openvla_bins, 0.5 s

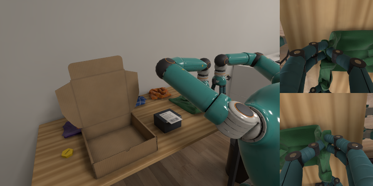R 486 28 1002, 9 92 39, 37 33 -87, 0, tips 0 -11 145, 12 4 146, -12 5 146. L 369 58 965, 8 92 39, -41 -32 85, 0, tips 0 8 145, 12 -5 146, -12 -7 146. Base. Camera 1362, -9 -92 -39

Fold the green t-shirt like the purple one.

109 92 150 132 123 128 0 128 128 128 128 128 128 128 128 128 111 93 148 132 127 130 0 128 128 128 128 128 128 128 128 128 128 128 128
